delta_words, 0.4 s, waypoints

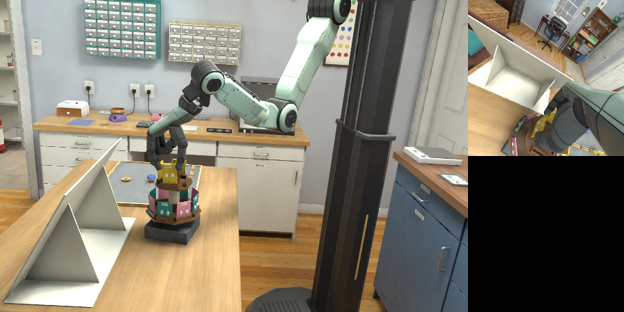R -156 372 1028, 11 99 -3, -97 12 20, 23, tips 19 27 149, 20 85 150, 8 52 86, -14 48 77. Base. Camera 601, 2 31 95, 100 -6 0

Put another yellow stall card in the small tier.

R left 1 down 2 away 1 tipleft 2 close 3t500502500i500498500m500500500r500500500 B500500500
